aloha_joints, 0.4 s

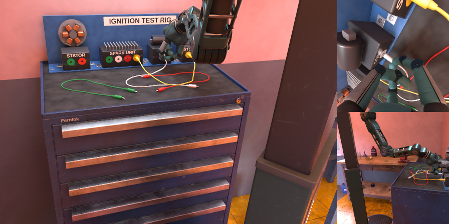R joints 51 23 78 -151 44 -19, 494 -390 1008, 42 -6 -90, -71 60 -38, 14, tips 0 29 105, 7 4 149, -7 4 149. Torso joints 839. Base. Camera -199 643 1418, 48 -74 -47, -83 -56 5
[0.895, 0.398, 1.367, -2.631, 0.764, -0.334, 0.09, 0.000, 0.029, 0.105, 0.007, 0.004, 0.149, -0.007, 0.004, 0.149, 0.839, 0.000, 0.000, 0.000]

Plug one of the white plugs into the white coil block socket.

[0.885, 0.454, 1.272, -2.619, 0.717, -0.352, 0.09, 0.000, 0.029, 0.105, -0.007, -0.005, 0.138, 0.007, -0.005, 0.138, 0.839, 0.000, 0.000, 0.000]
